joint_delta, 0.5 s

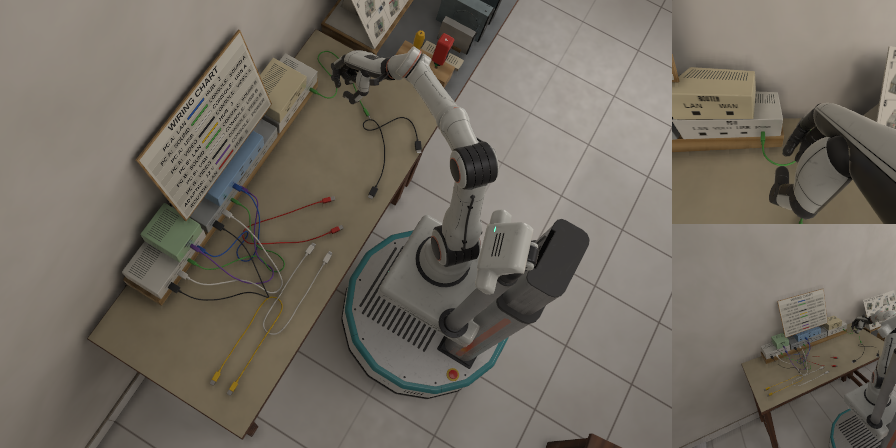R joints 42 8 108 39 49 -55, 594 -250 87, 20 41 -89, 91 -41 1, 9, tips 24 45 154, 25 88 157, 9 62 105, -14 57 94, -30 55 85. Torso joints 375. Base. Camera 127 744 1973, 13 -31 -94, -85 -52 6

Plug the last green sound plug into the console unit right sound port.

R543598373407743272499t500500500i500499500m500500500r500500500l500500500 B500500500
